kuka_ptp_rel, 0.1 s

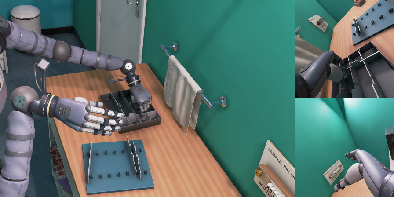R joints 35 44 9 143 22 -94 94, 497 -332 536, 88 35 -33, 45 -85 29, 96, tips 15 -12 123, 21 106 124, 4 106 125, -13 107 122, -28 104 102. L joints 48 32 -45 49 93 -56 -74, 659 261 44, 15 -7 -99, -45 88 -13, 3, tips 15 -33 124, 16 -59 126, 7 -44 66, -10 -41 59, -22 -41 54. Torso joints 723. Base. Camera 476 -1192 1227, 11 79 -60, 99 -8 8

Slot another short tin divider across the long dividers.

L: GRIP(4.1)
L: SET_little({little_x -1.1, little_y -1.4, little_z -1.1})
